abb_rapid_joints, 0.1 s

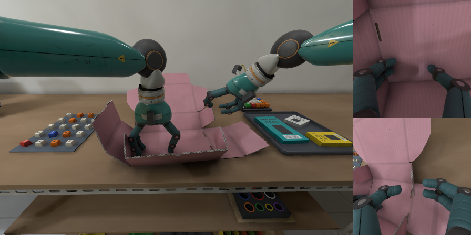R joints 69 52 -68 81 -97 41 -61, 614 -130 90, 44 47 -77, 30 -88 -37, 38, tips 0 -28 129, 12 27 130, -12 27 130. L joints 73 29 -69 76 -108 84 -30, 493 59 19, 0 1 -100, 0 -100 -1, 68, tips 0 41 145, 12 -41 146, -12 -47 146. Torso joints 489. Base. Head 0 28. Camera 197 0 275, 88 0 -47, 0 -100 0
T_ROB_R: MoveAbsJ [68.6,51.5,-67.6,81.3,-96.8,40.6,-60.8], vmax, fine, tool0;
T_ROB_R: g_MoveTo 38.2;
T_ROB_R: Set_thumb [0.0,-28.3,129.2];
T_ROB_R: Set_index [11.5,26.8,130.2];
T_ROB_R: Set_middle [-11.5,27.2,130.2];
T_ROB_L: MoveAbsJ [73.1,28.6,-69.1,75.5,-107.8,84.3,-30.1], vmax, fine, tool0;
T_ROB_L: g_MoveTo 68.2;
T_ROB_L: Set_thumb [0.0,41.4,144.9];
T_ROB_L: Set_index [11.5,-41.1,146.1];
T_ROB_L: Set_middle [-11.5,-46.8,146.2];
Set_torso [488.6];
Set_base [0.0,0.0,0.0];
Set_head [0.1,28.0];

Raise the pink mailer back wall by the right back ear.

T_ROB_R: MoveAbsJ [69.0,47.5,-68.1,75.5,-96.0,40.9,-63.6], vmax, fine, tool0;
T_ROB_R: g_MoveTo 30.9;
T_ROB_R: Set_thumb [0.0,-24.3,128.3];
T_ROB_R: Set_index [11.5,22.9,129.7];
T_ROB_R: Set_middle [-11.5,22.8,129.7];
T_ROB_L: MoveAbsJ [72.2,28.2,-69.8,74.5,-108.4,83.1,-30.6], vmax, fine, tool0;
T_ROB_L: g_MoveTo 76.3;
T_ROB_L: Set_thumb [0.0,47.2,145.8];
T_ROB_L: Set_index [11.5,-46.0,147.0];
T_ROB_L: Set_middle [-11.5,-46.8,147.1];
Set_torso [487.2];
Set_base [0.2,-0.1,0.0];
